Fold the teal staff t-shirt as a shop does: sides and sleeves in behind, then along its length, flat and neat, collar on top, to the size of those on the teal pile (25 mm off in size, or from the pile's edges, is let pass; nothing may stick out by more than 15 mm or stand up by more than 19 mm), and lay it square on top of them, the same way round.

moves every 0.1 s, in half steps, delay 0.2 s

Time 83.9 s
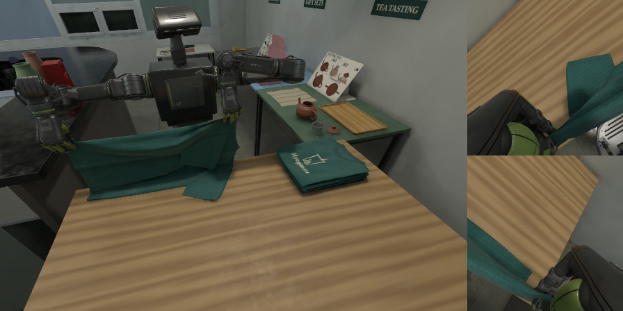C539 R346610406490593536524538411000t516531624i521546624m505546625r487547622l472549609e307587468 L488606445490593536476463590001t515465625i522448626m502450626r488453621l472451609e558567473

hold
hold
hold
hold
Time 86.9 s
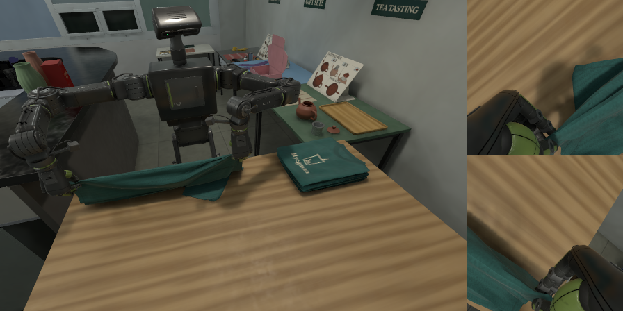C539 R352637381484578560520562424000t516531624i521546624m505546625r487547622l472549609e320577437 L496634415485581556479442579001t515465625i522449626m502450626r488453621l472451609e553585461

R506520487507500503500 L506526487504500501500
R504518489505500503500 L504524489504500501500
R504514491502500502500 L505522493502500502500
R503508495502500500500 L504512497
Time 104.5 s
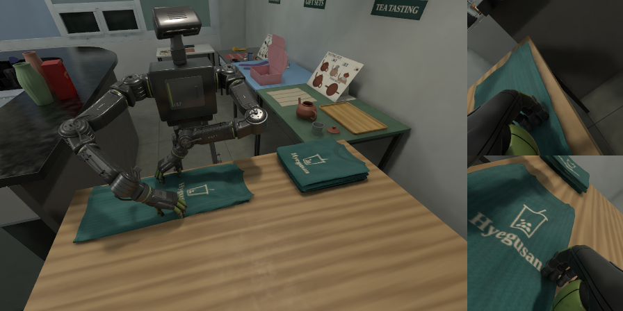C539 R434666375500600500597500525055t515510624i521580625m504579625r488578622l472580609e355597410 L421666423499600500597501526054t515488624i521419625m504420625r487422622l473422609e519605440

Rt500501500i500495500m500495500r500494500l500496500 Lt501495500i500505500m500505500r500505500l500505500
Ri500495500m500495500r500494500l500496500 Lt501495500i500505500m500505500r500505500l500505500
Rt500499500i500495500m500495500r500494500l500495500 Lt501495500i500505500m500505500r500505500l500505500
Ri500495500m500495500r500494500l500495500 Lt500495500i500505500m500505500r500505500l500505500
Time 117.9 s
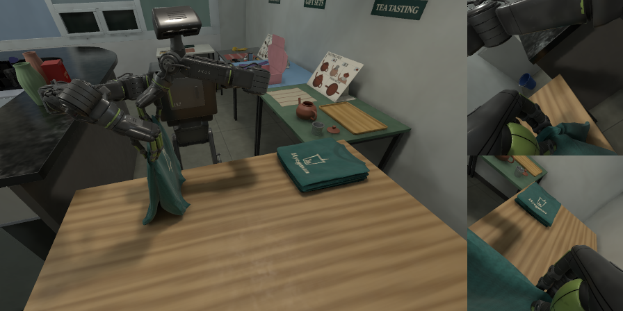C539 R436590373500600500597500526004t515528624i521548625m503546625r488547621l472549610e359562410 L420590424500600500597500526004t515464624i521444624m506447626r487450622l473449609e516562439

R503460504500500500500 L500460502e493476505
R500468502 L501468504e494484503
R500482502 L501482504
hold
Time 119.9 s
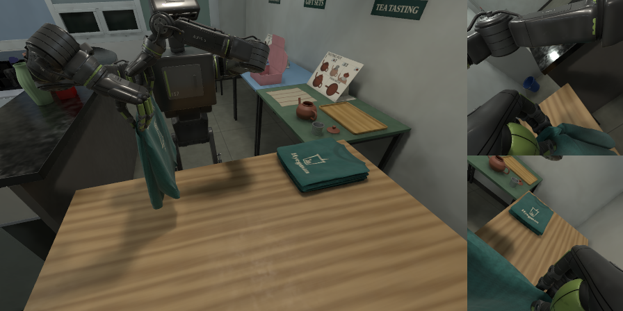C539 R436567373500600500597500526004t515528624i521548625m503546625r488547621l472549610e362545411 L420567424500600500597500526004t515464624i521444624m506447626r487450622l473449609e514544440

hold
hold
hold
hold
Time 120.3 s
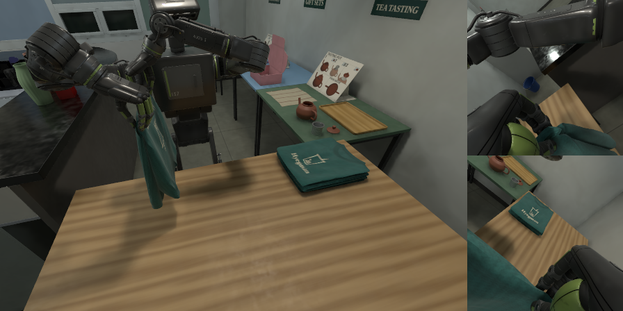C539 R436567373500600500597500526004t515528624i521548625m503546625r488547621l472549610e362545411 L420567424500600500597500526004t515464624i521444624m506447626r487450622l473449609e514544440

hold
hold
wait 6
B501502502
B503508510
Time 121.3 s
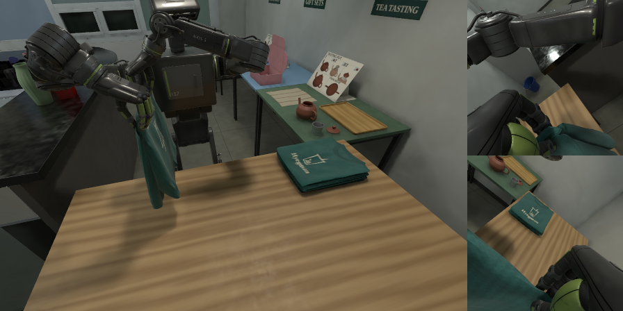C539 R436567373500600500597500526004t515528624i521548625m503546625r488547621l472549610e362545411 L420567424500600500597500526004t515464624i521444624m506447626r487450622l473449609e514544440

B507519524
B511531538
B514541549
B516549559
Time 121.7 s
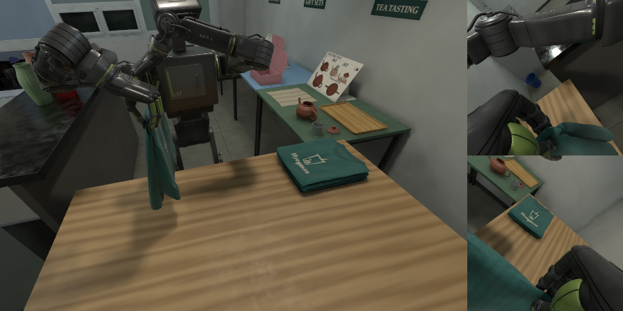C539 R451567373501600500595499532004t516528624i521548625m503546625r488547621l472549610e377545405 L432567423501600500595499532004t515464624i521444624m506447626r487450622l473449609e528544445

B518555567
B519558571
B519559572
B518558571
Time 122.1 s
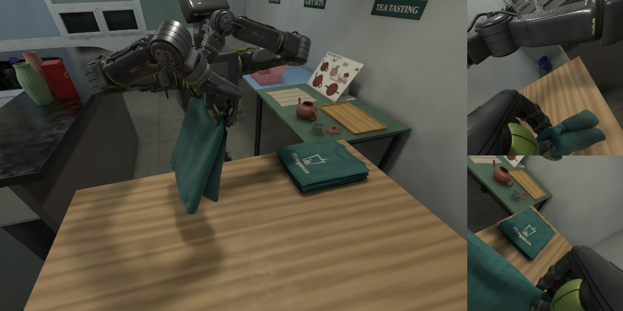C539 R504567379500600500586500550004t517528624i521548625m503546625r488547621l472549610e422544396 L476567423500600500587500550004t514464624i521444624m506447626r487450622l473449609e563544464

B517555568
B516550561
B514543552
Ri497480490 B511533540
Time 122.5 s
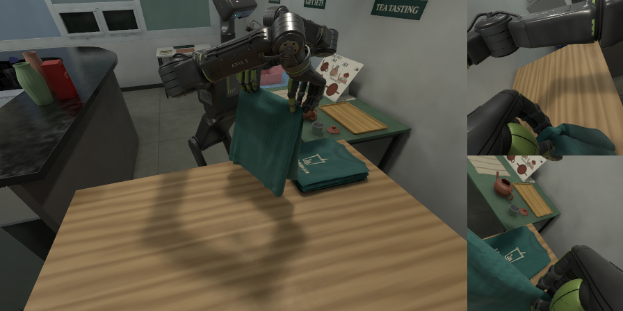C539 R555567396500600500574500567004t518528624i521549625m503546625r488547621l472549610e470545395 L518567434500600500574500567004t513464624i521444624m506446626r487450622l473449609e594543490

B508522528
B504511514
hold
R491498496 L491498497
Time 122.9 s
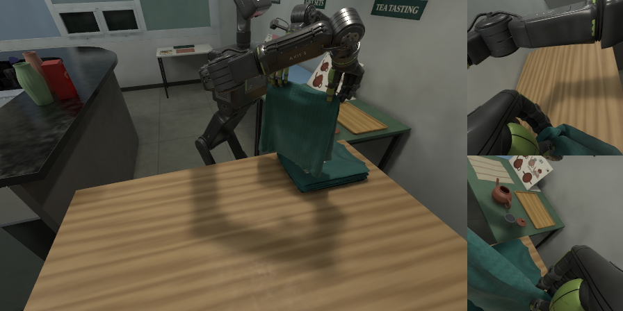C539 R576567407499600500568501574004t518529624i521549625m503546625r488547621l472549610e492545398 L536567442499600500568500573004t513464624i521444624m506446626r487450622l473449609e605543504

hold
hold
hold
hold
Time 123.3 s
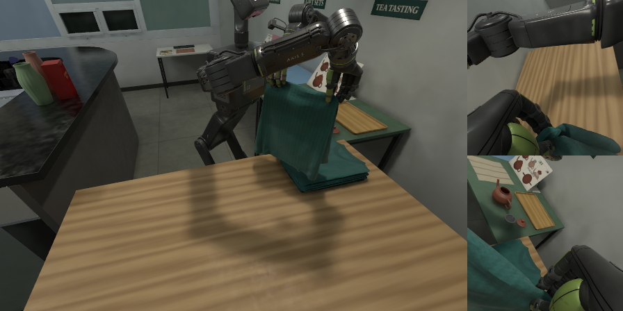C539 R574567406500600500568500573004t518529624i521549625m503546625r488547621l472549610e492545398 L534567440500600500568500573004t513464624i521444624m506446626r487449622l473449609e605544504

hold
hold
hold
hold
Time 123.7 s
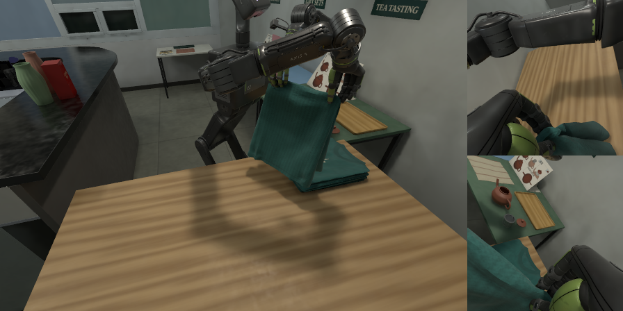C539 R575567406500600500568500574004t518529624i521549625m503546625r488547621l472549610e492545398 L535567441500600500568500573004t513464624i521444624m506446626r487449622l473449609e606544504

hold
hold
hold
hold
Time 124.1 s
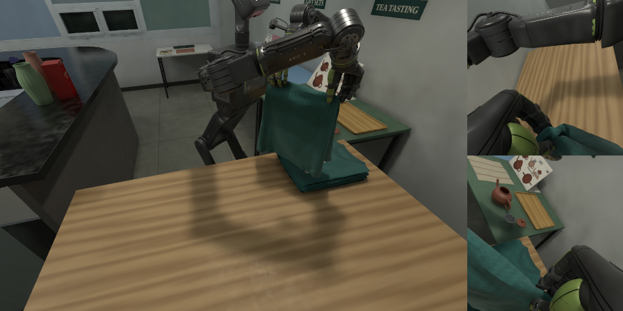C539 R575567406500600500568500574004t518529624i521549625m503546625r488547621l472549610e492545398 L535567441500600500568500573004t513464624i521444624m506446626r487449622l473449609e606544504

hold
hold
hold
hold
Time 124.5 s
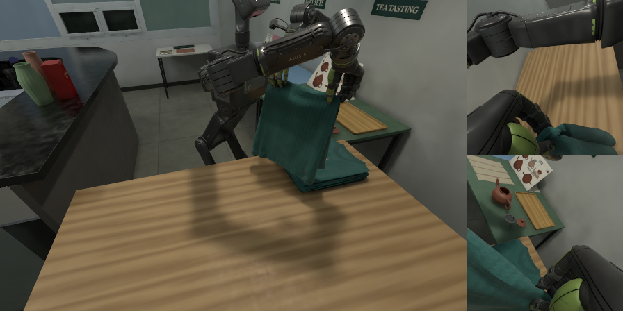C539 R574567406500600500568500574004t518529624i521549625m503546625r488547621l472549610e492545398 L534567441500600500568500573004t513464624i521444624m506446626r487449622l473449609e606544504

hold
hold
hold
hold
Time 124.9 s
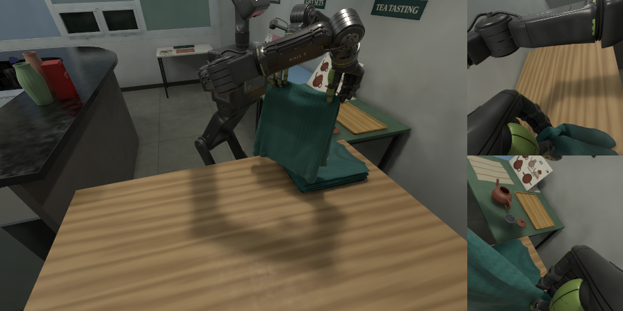C539 R575567406500600500568500574004t518529624i521549625m503546625r488547621l472549610e492545398 L535567441500600500568500573004t513464624i521444624m506446626r487449622l473449609e606544504

hold
hold
hold
hold
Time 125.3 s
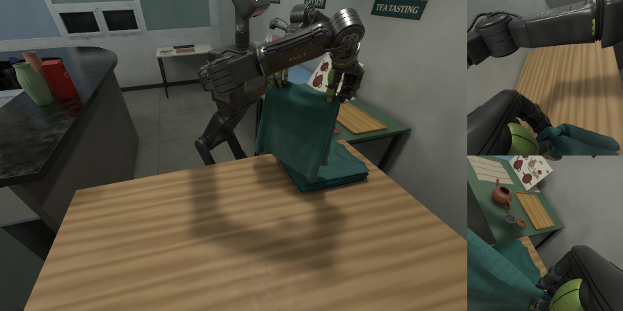C539 R575567406500600500568500574004t518529624i521549625m503546625r488547621l472549610e492545398 L535567441500600500568500573004t513464624i521444624m506446626r487449622l473449609e606544504

hold
hold
hold
hold
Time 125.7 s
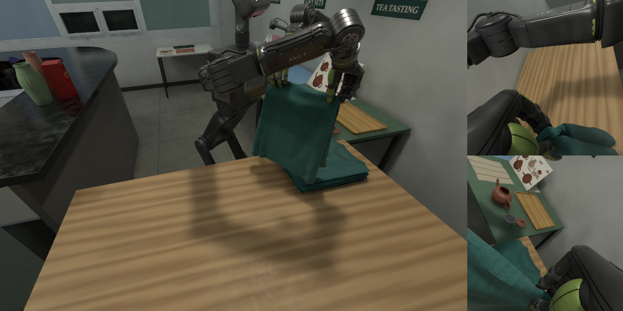C539 R575567406500600500568500574004t518529624i521549625m503546625r488547621l472549610e492545398 L535567441500600500568500573004t513464624i521444624m506446626r487449622l473449609e606544504

hold
hold
hold
hold
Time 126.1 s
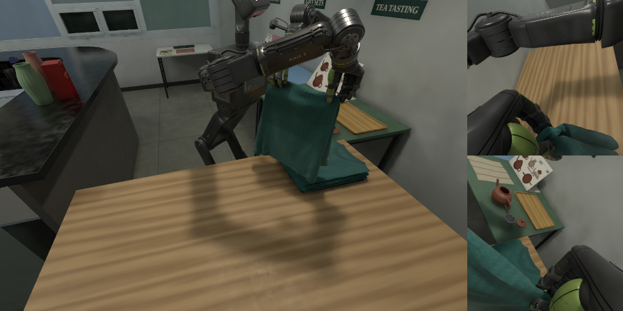C539 R575567406500600500568500574004t518529624i521549625m503546625r488547621l472549610e492545398 L535567441500600500568500573004t513464624i521444624m506446626r487449622l473449609e606544504

hold
hold
hold
hold
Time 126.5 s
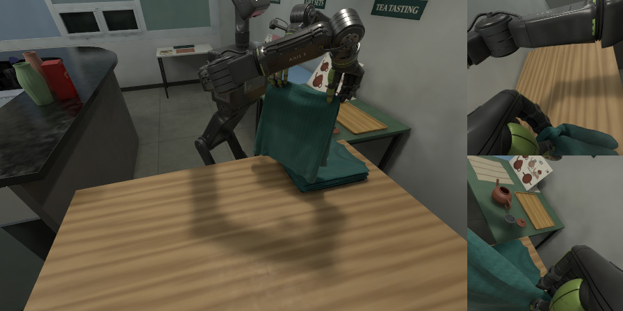C539 R575567406500600500568500574004t518529624i521549625m503546625r488547621l472549610e492545398 L535567441500600500568500573004t513464624i521444624m506446626r487449622l473449609e606544504

hold
hold
hold
hold
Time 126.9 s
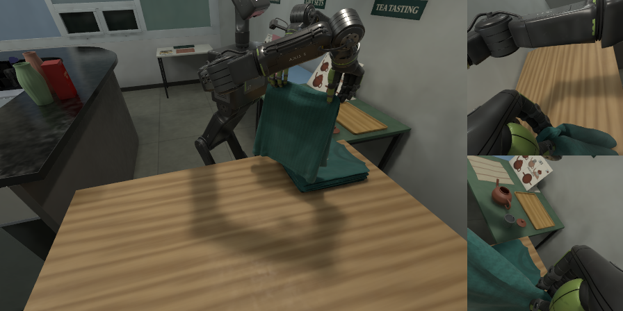C539 R575567406500600500568500574004t518529624i521549625m503546625r488547621l472549610e492545398 L535567441500600500568500573004t513464624i521444624m506446626r487449622l473449609e606544504

hold
hold
hold
hold
hold
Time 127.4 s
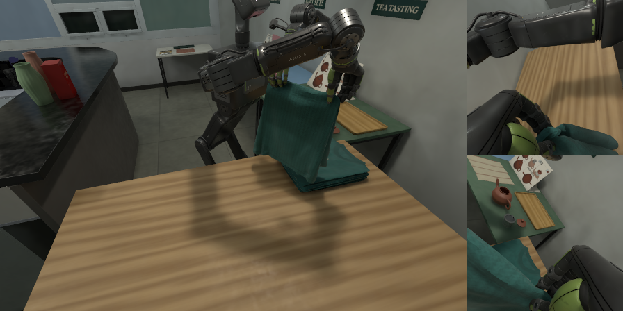C539 R575567406500600500568500574004t518529624i521549625m503546625r488547621l472549610e492545398 L535567441500600500568500573004t513464624i521444624m506446626r487449622l473449609e606544504

hold
hold
R509498506500502498500 L514498510500502500500
R518496509501506496500 L527498515500506500500
R526496510501508496500 L536498520500508500500
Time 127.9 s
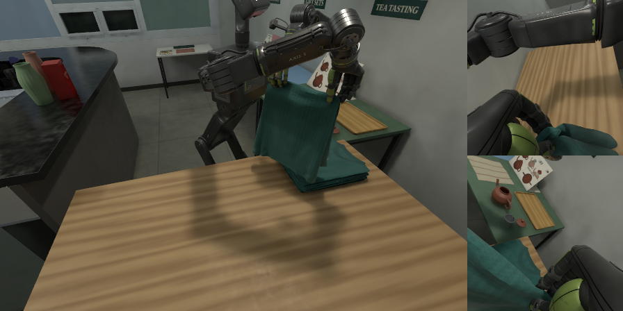C539 R575567406500600500568500573004t518529624i521549625m503546625r488547621l472549610e492545398 L535567441500600500568500573004t513464624i521444624m506446626r487449622l473449609e606544505

R530496509501508496500 L540496521500508500500
R532496510501510494500 L545496524500508498500
R535496512501510494500 L549496526500510498500
R537496514501510494500 L554496527502512500500
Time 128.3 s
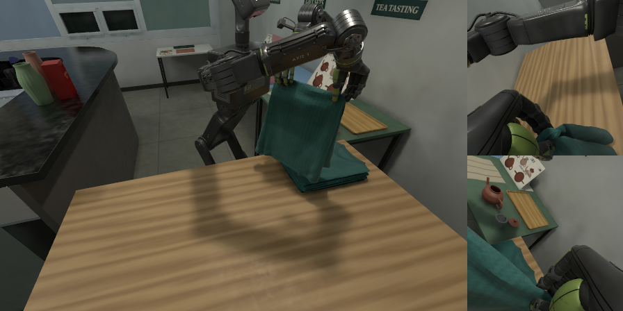C539 R581567407504600501572496569004t518529624i522549625m503546625r488547621l472549610e495545399 L543567444500600500572500569004t513464624i521444624m506446626r487449622l473449609e611548510

R541496513501512492500 L558498528502512500500
R545498514500512490500 L562498529502512498500
R548498516500512490500e522496510 L564496529502512498500e520512535
R550498516500512490500 L566496531502512498500
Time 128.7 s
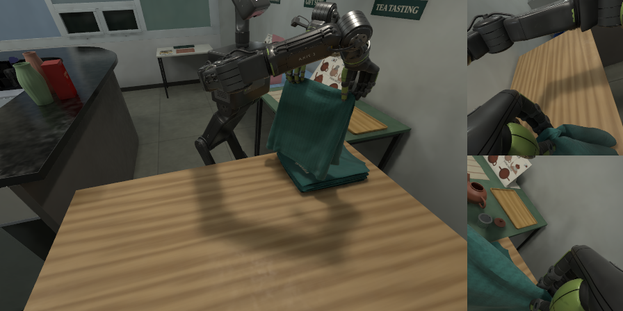C539 R590567410509600502577492563004t518529624i522549625m503546625r488547621l472549610e499545400 L556567450501600501578499562004t514464624i521444624m506446626r487449622l473449609e617553517

R550496516500512490500 L568498530504512497500
R550496517500512490500 L570498530504512497500
R552498517500512488500 L574498529501512496500
R554498517500512488500 L574498529501512496500
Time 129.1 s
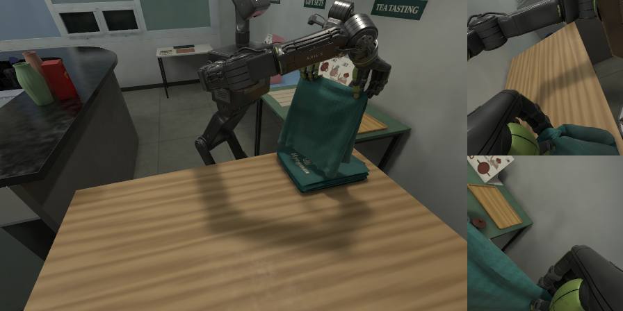C539 R602567413517599501582486556004t518529624i522549625m503546625r488547621l472549610e505545403 L571567456502600502584497555004t514464624i521444624m506446626r487449622l473449609e621556524

R554498517500512488500 L574496529504512497500
R552498517500512486500e531498517 L572496530503512495500e510500523
R552500517498510486500 L572498528503512495500e506498521
R552498517498510488500 L572500526503512495500e504502513
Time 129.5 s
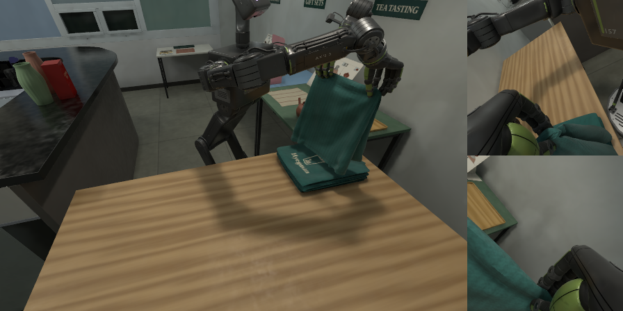C539 R614567416525597499585478548004t517529624i522549625m502546625r488547621l472549610e511545406 L588567462505600503588495547004t514464624i521444624m506446626r487449622l473449609e623558530

R552500517498510488500 L572500526503512493500e503494516
R552502517498510486500 L571500524503510493500e500476524
R550502516498508486500 L567500525503510493500e498466523
R548500516496508489500 L563500523503510493500e495466519
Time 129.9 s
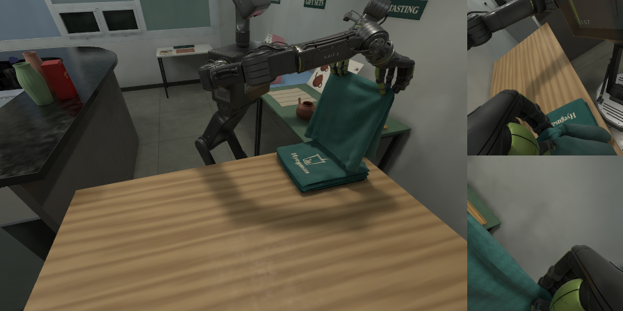C539 R627567420534594496586471542004t517529624i522549625m502546626r488547621l472549610e518545410 L605567468509600504592491538004t514464624i521444624m506447626r487450622l473449609e624555535

R546500516496508489500 L561500522503508493500e495468515
R543502515498506488500 L558500520503508493500e494476509
R541504513500506490500 L554500517501508494500e494478501
R539506511498504490500 L547502514501506494500e494480499
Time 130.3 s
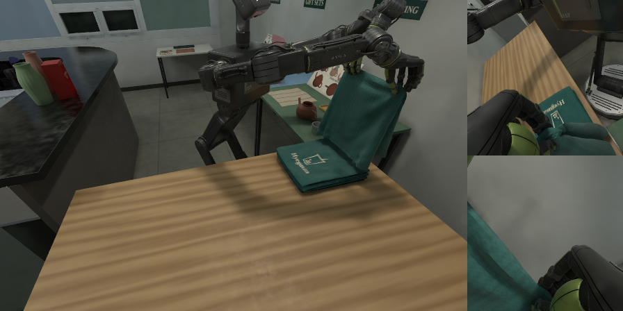C539 R639568424541591492586465538004t517529624i522549625m502547626r488547621l472549610e525546416 L620568473513599505594486532003t515464624i521444624m506447626r487450622l473449609e623549539

R534502510498504490500 L543502515503506491500e495488495
R530504509500504490500 L539504513503504491500e495490495
R526508508501502492500 L533508512503504493500e495488497
R522508508501502492500 L528506511501504494500e497492496
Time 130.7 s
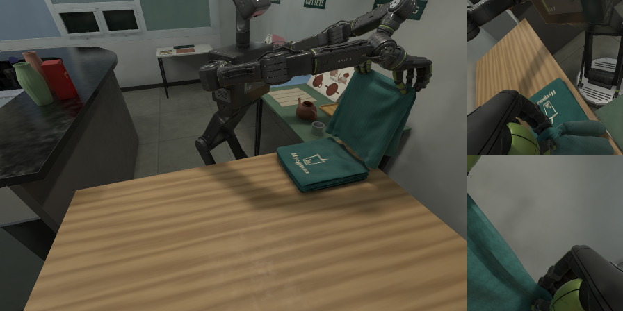C539 R648569426547588490584459535004t517529624i522549625m502547626r488547621l472549610e531549422 L632569476518598505595481527003t515464624i521444624m506447626r487450622l473449609e622545539

R518506507 L522504508501502496500e497498494
R507504503499500496500 L511502504
L500498502502500498500
hold
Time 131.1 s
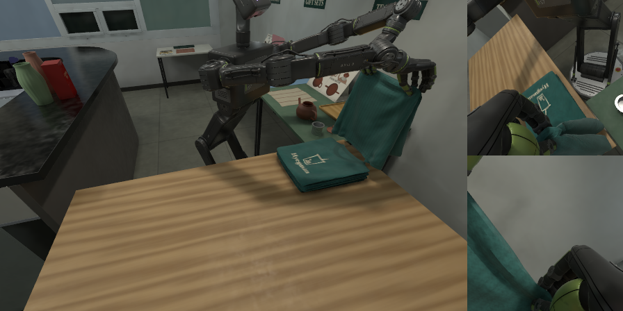C539 R654571428551586490583455534004t516530624i522549625m502547626r488547621l472549610e535552425 L639571478521598506594478525003t515464624i521444624m506447626r487450622l473449609e621544539

hold
hold
L496498501
hold
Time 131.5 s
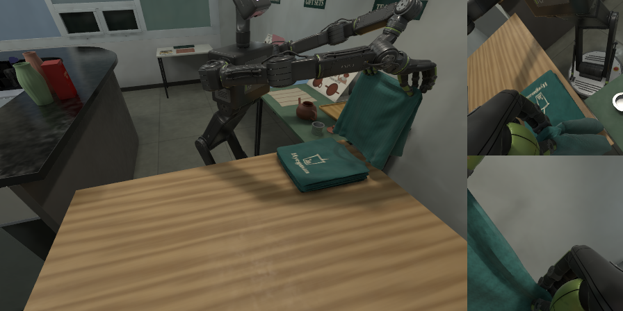C539 R654571428551585490582455534004t517530624i522549625m502547626r488547621l472549610e535552425 L639571478522597506594477525003t515464624i521444624m506447626r487450622l473449609e621544539

hold
hold
hold
hold
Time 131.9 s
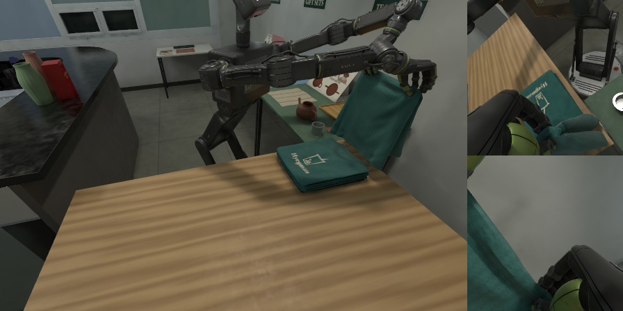C539 R654571428551585490582455534004t516530624i522549625m502547626r488547621l472549610e535552425 L639571478522597506594477525003t515464624i521444624m506447626r487450622l473449609e621544539

hold
hold
hold
hold
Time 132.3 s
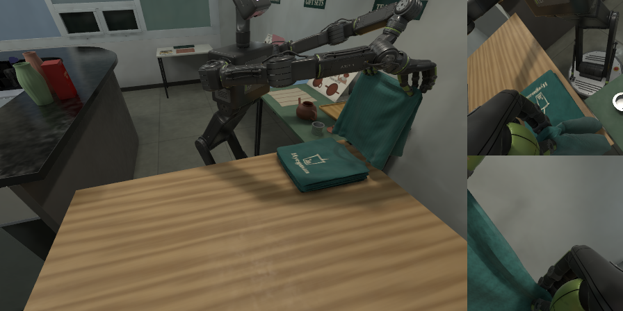C539 R654571428551585490582455534004t516530624i522549625m502547626r488547621l472549610e535552425 L639571478522597506594477525003t515464624i521444624m506447626r487450622l473449609e621544539

hold
hold
hold
hold
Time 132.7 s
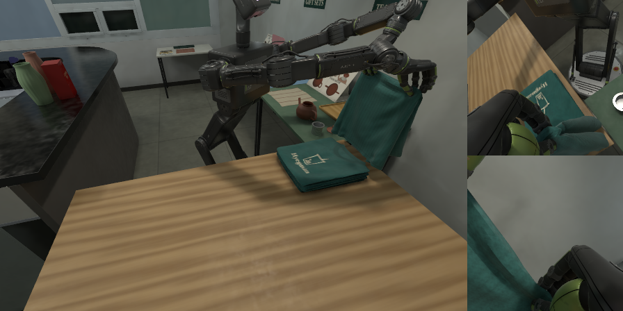C539 R654571428551585490582455534004t516530624i522549625m502547626r488547621l472549610e535552425 L639571478522597506594477525003t515464624i521444624m506447626r487450622l473449609e621544539

hold
hold
hold
hold
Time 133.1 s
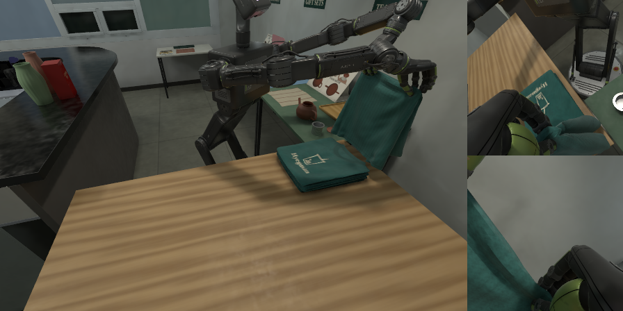C539 R654571428551585490582455534004t516530624i522549625m502547626r488547621l472549610e535552425 L639571478522597506594477525003t515464624i521444624m506447626r487450622l473449609e621544539

hold
hold
hold
hold
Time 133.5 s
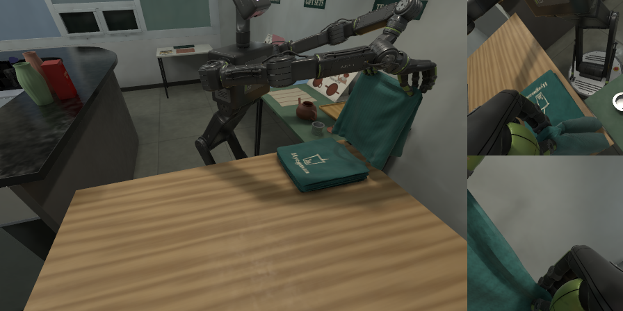C539 R654571428551585490582455534004t516530624i522549625m502547626r488547621l472549610e535552425 L639571478522597506594477525003t515464624i521444624m506447626r487450622l473449609e621544539

hold
hold
R500498500500500498500 L498500502493500497500
R504498499 L503502504487500496500
R506502501501500496500 L505506505483500495500
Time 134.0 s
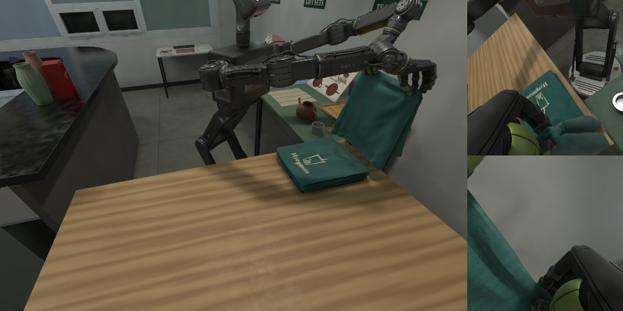C539 R654571427552585490582454534004t516530624i522549625m502547626r488547621l472549610e535552425 L639571478522597504594477525003t515464624i521444624m506447626r487450622l473449609e622545540

R506504501 L507510505481500495500
R502504500501500496500 L505512503481500495500
R500504498 L502512502481500495500
R497506496499498496500 L500514502481500495500
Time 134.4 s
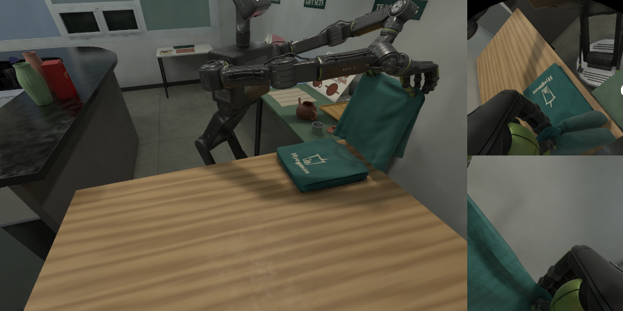C539 R657572428553584491581452534004t516530624i522549625m502547626r488547621l472549610e537554427 L642574478526596491593478528003t515464624i521444624m506447626r487450622l473449609e624548548

R496510499 L498516502483500495500
R496512499500500498500 L498518502485500495500
R496512501 L496516501487500494500
R496510501502500498500 L496514501491500494500
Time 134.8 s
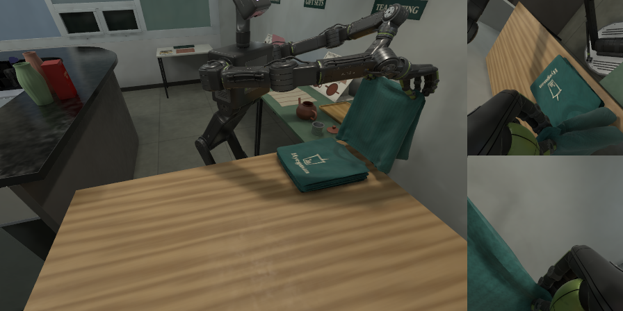C539 R658575427555583491580451535004t516530624i522550625m502547626r488547621l472549610e537557426 L643578478529593479592478531003t515464624i521444624m506446626r487449622l473449609e625552556

R494508499 L496510501493500495500
R494504499 L496506501
hold
hold
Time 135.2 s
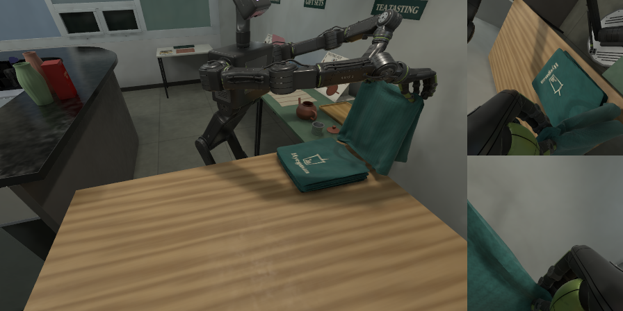C539 R658577427556583492579450534004t516530624i522550625m502547626r488547621l472549610e537558426 L643581478532591474592477532003t515464624i521444624m506446626r487449622l473449609e625555559

hold
hold
hold
hold
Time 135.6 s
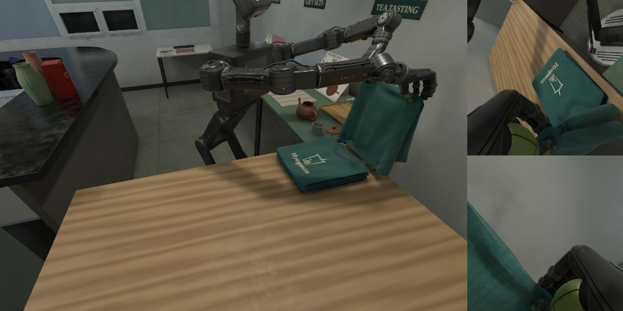C539 R658577427556583492579450535004t516530624i522550625m502547626r488547621l472549610e537558426 L643581478532591474592477532003t515464624i521444624m506446626r487449622l473449609e625555559

hold
hold
hold
hold
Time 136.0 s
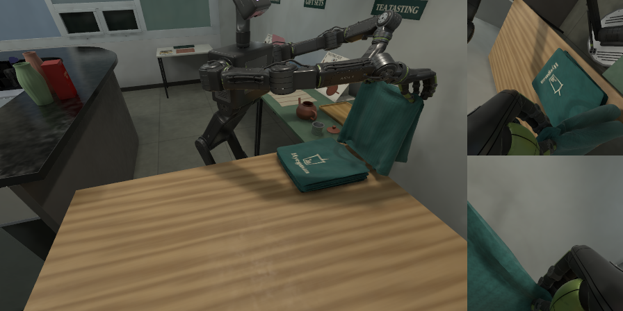C539 R658577427556583492579450535004t516530624i522550625m502547626r488547621l472549610e537558426 L643581478532591474592477532003t515464624i521444624m506446626r487449622l473449609e625555559

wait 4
R483498497 L486498499500498498500
R473498495 L475500496499498496500
R466500492502500500500 L468500493501498494500
R466500492 L468500493e498494502
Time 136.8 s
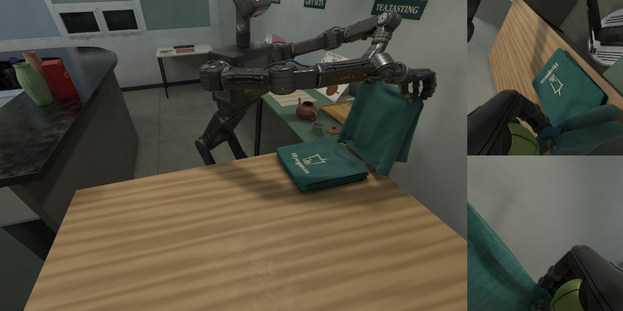C539 R656577427555583492580450535004t516530624i522550625m502547626r488547621l472549610e535558422 L641581478533591475591476533003t515464624i521444624m506446626r487449622l473449609e625555560

R464502492504500499500 L466502494501498496500e498494502
R464502492 L466504494501498494500e499498504
R462504493502500502500 L464506492501498494500e500498500
R462504491504500501500 L462506493501496494500
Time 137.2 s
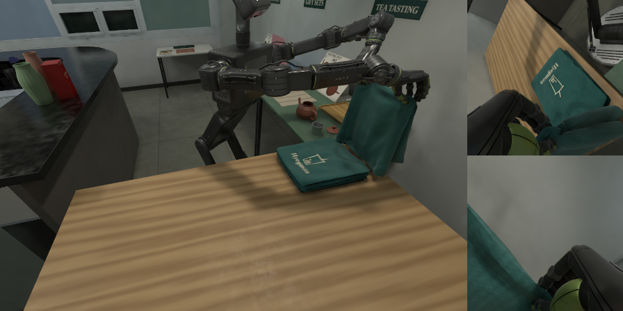C539 R650578425555583493580450533004t516530624i522550625m502547626r488547621l472549610e528556415 L635582476537590476590472534003t515464624i521444624m506446626r487449622l473449609e624554561

R459508489 L460506491501498494500
R457510489504500501500 L462508491501498496500
R458510491e468494477 L460510491501498496500
R458512491504500501500e466496478 L458514491503498493500
